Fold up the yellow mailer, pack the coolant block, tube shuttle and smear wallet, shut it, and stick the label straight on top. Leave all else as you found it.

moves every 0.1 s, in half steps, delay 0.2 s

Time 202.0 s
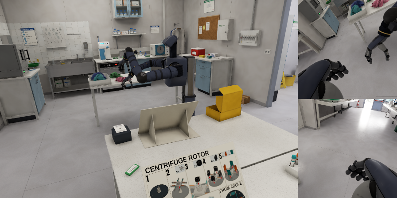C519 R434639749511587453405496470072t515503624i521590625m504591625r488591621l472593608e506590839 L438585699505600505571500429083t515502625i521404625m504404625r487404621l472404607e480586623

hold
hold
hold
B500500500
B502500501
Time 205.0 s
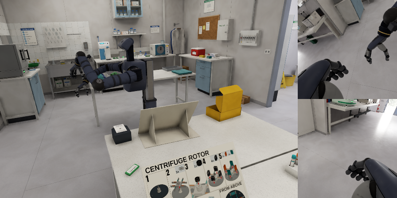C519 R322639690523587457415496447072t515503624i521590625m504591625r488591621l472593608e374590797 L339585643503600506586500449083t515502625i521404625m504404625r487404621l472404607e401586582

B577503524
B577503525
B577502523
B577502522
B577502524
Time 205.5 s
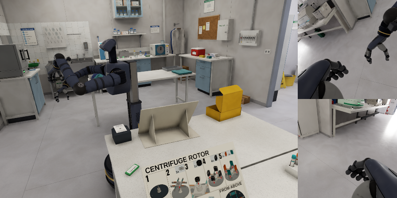C519 R285639661527587459421496439072t515503624i521590625m504591625r488591621l472593608e326590772 L306585616503600506591500458083t515502625i521404625m504404625r487404621l472404607e374586561

B577502525
B576502524
B575502525
B574502524
B573502523
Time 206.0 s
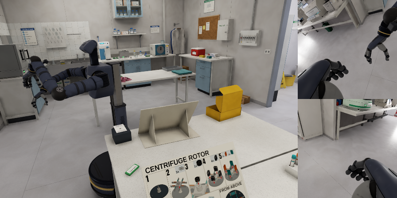C519 R247640626531587462427496431072t515503624i521590625m504591625r488591621l472593608e273590737 L273585583502600507594500467083t515502625i521404625m504404625r487404621l472404607e344586532

B571502522
B570502522
B568502521
B565502520
B563502519
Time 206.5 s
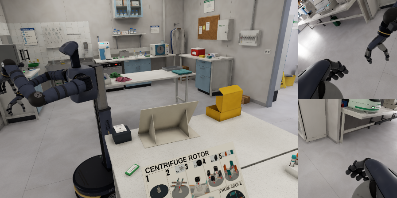C519 R218640592534587465434496425072t515503624i521590625m504591625r488591621l472593608e234590706 L248585552502600507597500475083t515502625i521404625m504404625r487404621l472404607e323586508

R502498504 B561501518
B558501516
B554501516
B552501516
B549501514
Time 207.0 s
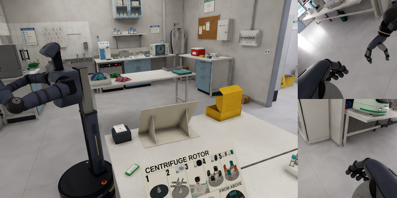C519 R198640566536587468439496421072t515503624i521590625m504591625r488591621l472593608e209590683 L230585527501600507598500482083t515502625i521404625m504404625r487404621l472404607e309586490

L502498501 B545501513
B542500512
B539500510
B535500510
B531500510
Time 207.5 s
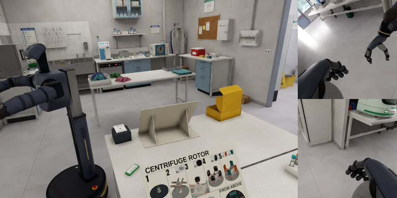C519 R183639542538587470443496418072t515503624i521590625m504591625r488591621l472593608e186590659 L217585505501600507599500487083t515502625i521404625m504404625r487404621l472404607e298586472

B527500508
B523500507
B519500506
B515500506
B511500505
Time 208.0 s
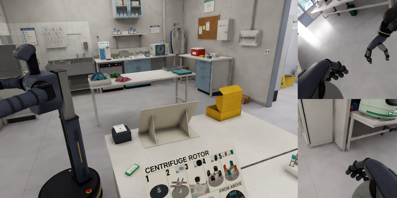C519 R173640527539587471446496416072t515503624i521590625m504591625r488591621l472593608e171590641 L209585491501600507600500491083t515502625i521404625m504404625r487404621l472404607e289586459

B507500504
hold
B501500504
B502500508
B505500514
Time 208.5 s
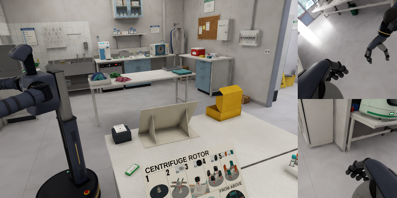C519 R171639523539587471447496415072t515503624i521590625m504591625r488591621l472593608e168590638 L207585488501600507600500492083t515502625i521404625m504404625r487404621l472404607e288586457

B507500518
R500502494 B509500522
L500502497 B511500527
B513500532
L502500499 B515501536
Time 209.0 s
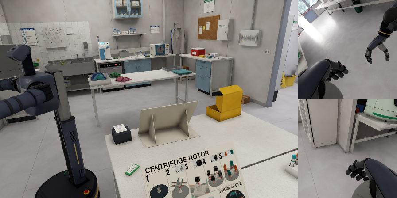C519 R173639511541587474453496412072t515503624i521590625m504591625r488591621l472593608e162590625 L211585479500600507600500499083t515502625i521404625m504404625r487404621l472404607e295586453

R500500497 B517501541
L502500496 B519501545
B521501548
B523501553
R502500499 B524501557
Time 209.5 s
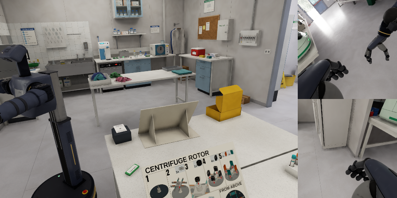C519 R180639485545587481468496405072t515503624i521590625m504591625r488591621l472593608e151590595 L223585459499600507599500515083t515502625i521404625m504404625r487404621l472404607e309586447

B525501561
B527502565
B528502569
B530502571
B531502573
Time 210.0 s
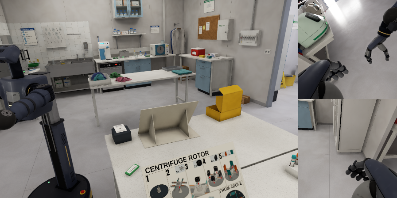C519 R195639453548587491488496401072t515503624i521590625m504591625r488591621l472593608e144590560 L243585436498600506594500535083t515502625i521404625m504404625r487404621l472404607e327586443

B532502576
L502500500 B532503579
B534503582
R504498500 B535503583
L504500500 B535503583
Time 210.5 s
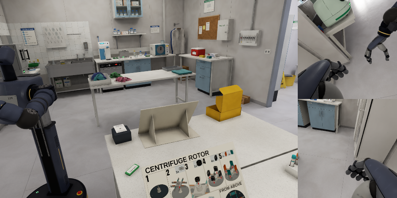C519 R226640415549587505517496402072t515503624i521590625m504591625r488591621l472593608e146590505 L276585413496600505580500560083t515502625i521404625m504404625r487404621l472404607e354586443

B535503585
B536503586
B536503587
B536504588
B536504588
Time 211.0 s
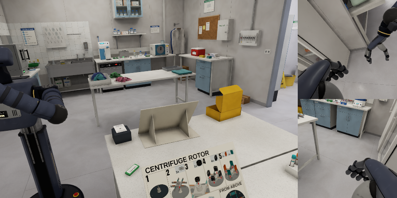C519 R271639385545587520547496412072t515503624i521590625m504591625r488591621l472593608e167590445 L320585399494600504557500582083t515502625i521404625m504404625r487404621l472404607e384586452

B536504586
B536504584
B536504584
B535503583
B535503582
